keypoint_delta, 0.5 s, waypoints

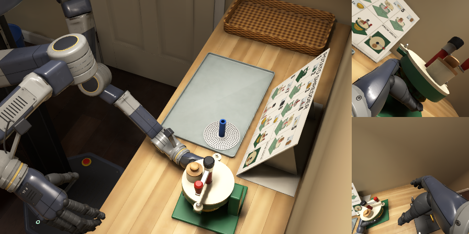R -209 777 432, 56 74 37, 55 0 -84, 96, tips 15 -12 123, 21 106 124, 4 106 125, -13 107 122, -28 104 102. L 60 1128 646, 11 9 -99, -99 10 -10, 96, tips 14 17 120, 22 -96 126, 4 -111 123, -13 -104 122, -27 -97 106. Base. Camera 1997, -2 77 64, 100 3 0

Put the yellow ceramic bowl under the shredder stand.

R500500500 L500499500500498500500498500t501506497i499480492m500493496r500486493l499484490 B500500500
